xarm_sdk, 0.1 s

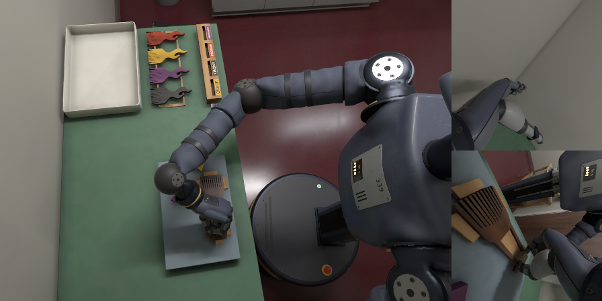R 444 92 55, -7 59 -80, -99 -12 0, 11, tips 15 29 125, 15 65 125, 7 45 63, -10 43 56, -22 42 51. L 509 341 348, 93 -30 -19, -32 -94 -8, 96, tips 15 12 123, 21 -106 124, 4 -106 125, -13 -107 122, -28 -104 102. Base. Camera 477 187 906, -6 -35 -93, -100 -1 7
right.set_servo_cartesian([444.0, 92.2, 55.5, 179.9, 36.7, -83.0])
right.set_gripper_position(100)
right.move_thumb(15.2, 28.5, 124.5)
right.move_index(15.0, 64.9, 125.3)
right.move_middle(6.6, 44.7, 63.3)
right.move_ring(-10.2, 42.7, 56.1)
right.move_little(-21.9, 41.7, 51.2)
left.set_servo_cartesian([509.3, 340.7, 347.9, -157.8, -78.2, -40.6])
left.set_gripper_position(850)
left.move_thumb(15.0, 12.0, 123.1)
left.move_index(21.1, -105.6, 124.2)
left.move_middle(4.0, -106.2, 125.3)
left.move_ring(-12.6, -106.9, 121.5)
left.move_little(-28.2, -104.4, 102.2)
base.move(0.0, 0.0, 0.0)

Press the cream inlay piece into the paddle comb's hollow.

right.set_servo_cartesian([444.2, 92.1, 54.3, 180.0, 36.7, -83.0])
right.set_gripper_position(124)
right.move_thumb(15.2, 26.0, 124.5)
right.move_index(14.9, 67.5, 125.3)
right.move_ring(-10.6, 42.3, 55.9)
right.move_little(-21.4, 41.3, 51.6)
left.set_servo_cartesian([509.4, 340.8, 347.9, -157.7, -78.2, -40.7])
base.move(0.1, 0.0, 0.0)
